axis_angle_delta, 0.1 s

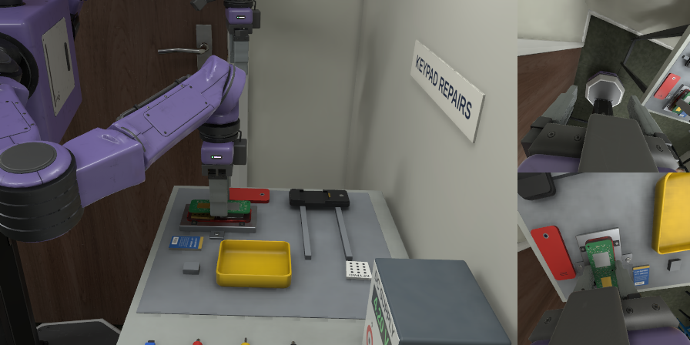R 420 -249 40, 0 0 -100, -15 -99 0, 41. L 488 94 195, 0 0 -100, 0 -100 0, 94. Camera 373 -1024 481, 13 89 -44, 99 -14 2

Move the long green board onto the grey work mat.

right position: 2.4 -0.4 1.7; rotation: -0.50 0.87 0.05 0.1; gripper: 3.8
left position: 0.0 0.0 0.0
